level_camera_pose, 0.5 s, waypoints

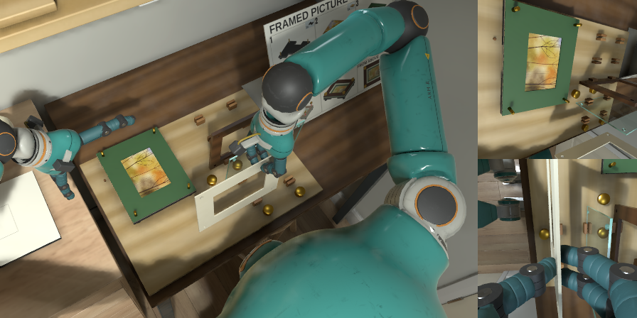R 116 696 376, 0 100 0, -56 0 83, 0, tips 0 -7 144, 12 7 146, -12 6 146. L -197 730 392, 46 81 37, 64 -59 50, 126, tips 0 99 129, 12 -98 131, -12 -99 131. Base. Camera 1728, 9 87 48, 100 -10 0
R529674344500600500444500583000t500500500i500500500m500500500 L451683348546581537564441550126t500500500i500500500m500500500 B500500500

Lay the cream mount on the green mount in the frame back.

R523674340499600500445499584000t500524485i500481490m500480490 L447676345554571544556430545126
